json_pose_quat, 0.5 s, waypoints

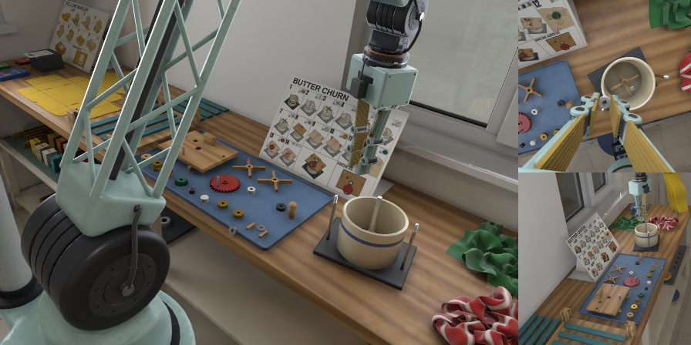R 661 -55 240, 0 2 -100, -43 -90 -2, 22. Base. Camera -148 -395 716, 67 53 -53, 65 -76 7
{"arm": {"position": [0.661, -0.055, 0.240], "rotation": [0.008, -0.975, 0.223, -0.001], "gripper": 0.022}, "base": [0.000, 0.000, 0.000]}

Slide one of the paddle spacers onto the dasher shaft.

{"arm": {"position": [0.664, -0.124, 0.254], "rotation": [0.000, -0.977, 0.214, 0.000], "gripper": 0.000}}
